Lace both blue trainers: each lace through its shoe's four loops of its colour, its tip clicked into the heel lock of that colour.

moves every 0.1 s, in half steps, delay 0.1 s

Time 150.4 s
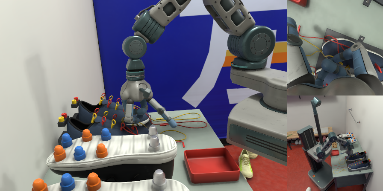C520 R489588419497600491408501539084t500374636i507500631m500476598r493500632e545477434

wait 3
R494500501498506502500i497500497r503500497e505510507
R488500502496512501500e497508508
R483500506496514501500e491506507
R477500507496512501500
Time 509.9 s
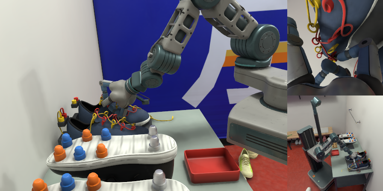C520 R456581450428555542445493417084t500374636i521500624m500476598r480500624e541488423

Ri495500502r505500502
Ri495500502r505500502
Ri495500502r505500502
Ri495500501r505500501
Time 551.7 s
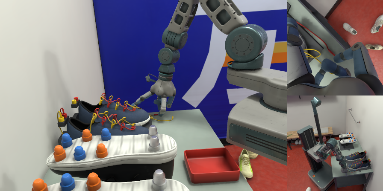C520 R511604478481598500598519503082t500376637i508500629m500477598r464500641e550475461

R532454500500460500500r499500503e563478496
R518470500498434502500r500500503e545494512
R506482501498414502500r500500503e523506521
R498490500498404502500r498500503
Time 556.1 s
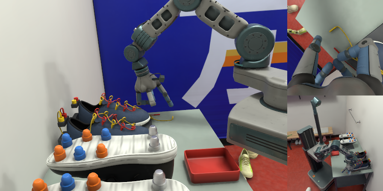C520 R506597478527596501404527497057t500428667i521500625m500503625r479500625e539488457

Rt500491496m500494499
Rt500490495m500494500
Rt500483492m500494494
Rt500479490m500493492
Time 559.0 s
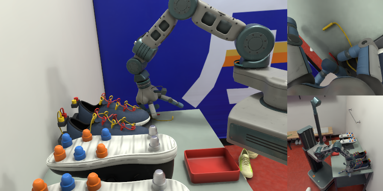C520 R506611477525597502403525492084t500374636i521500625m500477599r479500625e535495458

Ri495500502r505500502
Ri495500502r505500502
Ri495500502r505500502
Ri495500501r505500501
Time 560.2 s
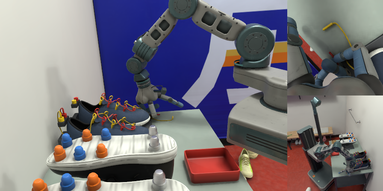C520 R505610477525597502403525492084t500374636i508500630m500477599r492500630e535494458

hold
hold
R502498500
R502488500
R502478500
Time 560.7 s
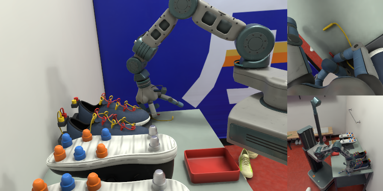C520 R506610477525597502403525492084t500374636i508500631m500477599r493500630e535494458

R500470500
R500472500
R500478500
hold
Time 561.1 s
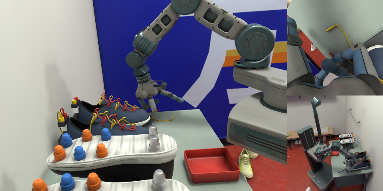C520 R506604477525597502403525492084t500374636i508500632m500477599r493500630e537491457

R500496500
hold
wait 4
R500490500
R498474500500500502500
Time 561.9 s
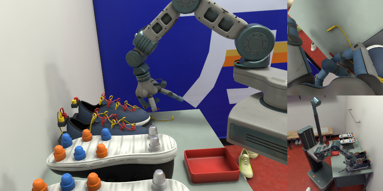C520 R506603477525597502403525492084t500374636i508500632m500477599r493500630e538490457

R494446499499502506500
R488420500500504512500
R482400500500504516500
R474392499498504518500
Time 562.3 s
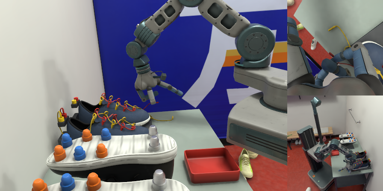C520 R504592477520598502402520493084t500374636i508500632m500477599r493500630e544483456

R456400500497504524500
R434416499498502530500e536480499
R411436498498498534500
R396452496497494540500
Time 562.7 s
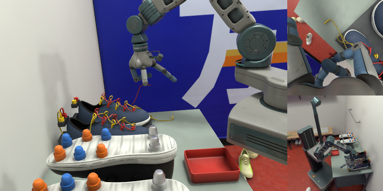C520 R494572476503600500400503496084t500374636i508500632m500477599r493500630e554475454

R383462497496494542500
R383462497498494544500
R383464497498492544500
R386468495496490544500
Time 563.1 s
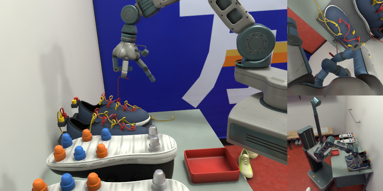C520 R470562475474597498404474492084t500374636i508500632m500477598r493500630e552476455

R390478494496488542500
R396486490497484540500
R401494485497480538500
R407500484497478536500
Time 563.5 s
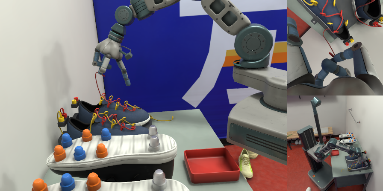C520 R446556473448585492417447485084t500374636i508500632m500477598r493500630e546481458

R418508481498476534500
R430514479496474534500
R449526471494470529500
R468536466495468526500
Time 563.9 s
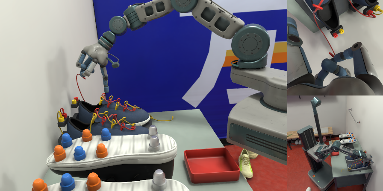C520 R428556468431570479435429473084t500374636i508500632m500477598r493500630e537490463

R481540461497468522500
R487540464495472520500
R491536473496480514500
R495532479497490506500
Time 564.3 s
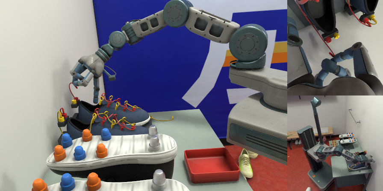C520 R423564460428558462455419463084t500374636i508500632m500477598r493500630e531503468

R496520485500496502500
R497514492
hold
R500502498
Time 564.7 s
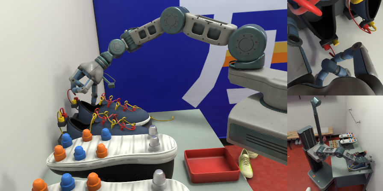C520 R422569457428555458459417462084t500374636i508500632m500477598r493500630e529507468

hold
hold
hold
hold
hold
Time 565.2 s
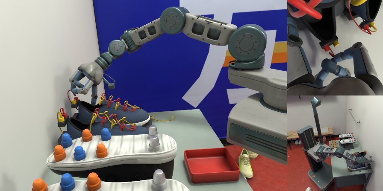C520 R422569457428555458459417462084t500374636i508500632m500477598r493500630e529507468

R498504500
R498508500
R498510500
R498510500
R500508500
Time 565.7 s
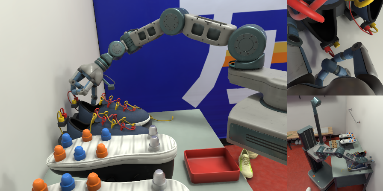C520 R422570457428555458459417462084t500374636i508500632m500477598r493500630e528508468

R500506500
hold
hold
hold
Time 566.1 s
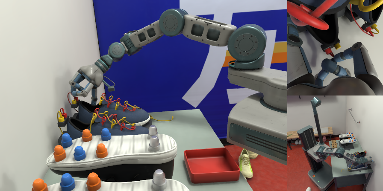C520 R421571457428555458459417462084t500374636i508500632m500477598r494500629e528509468

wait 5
R502500502
R503500504
R505500507
R507500507
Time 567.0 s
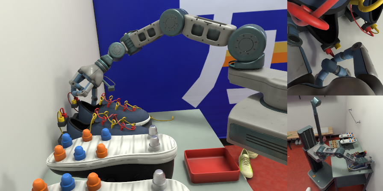C520 R422571457428555458459417462084t500374636i509500632m500477598r494500629e528508468

R507498505
R506498503
R506498503
R503500504
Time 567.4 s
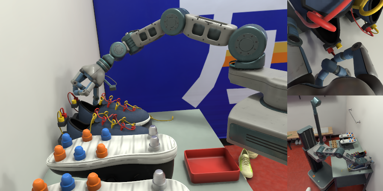C520 R423571458428555458459417462084t500374636i508500632m500477598r494500629e529508469

R504500503
Re506510503
hold
hold
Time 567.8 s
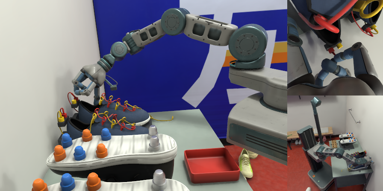C520 R424571459428555458459417462084t500374636i508500632m500477598r494500629e530509469

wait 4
R500500500
hold
R500502500
R500504500
